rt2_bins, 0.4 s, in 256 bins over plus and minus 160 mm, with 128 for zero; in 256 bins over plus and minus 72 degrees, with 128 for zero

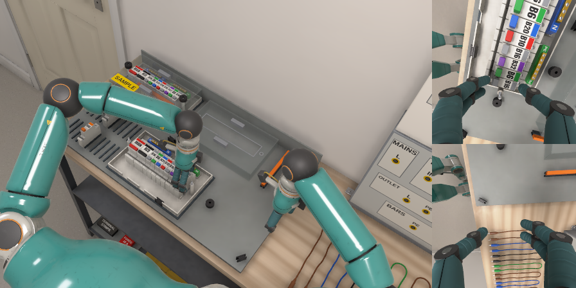R 378 -305 197, 1 0 -100, 96 -28 1, 55, tips 0 -37 146, 12 36 147, -12 36 147. L 458 -21 93, -2 1 -100, 100 -4 -2, 51, tips 0 33 144, 12 -31 146, -12 -40 147. Base. Camera -137 -274 1126, 57 17 -80, 35 -93 6

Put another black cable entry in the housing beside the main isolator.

0 105 106 133 128 128 128 142 128 128 128 128 128 128 128 128 128 147 142 147 128 128 140 143 128 130 129 128 126 128 128 129 128 128 128 128
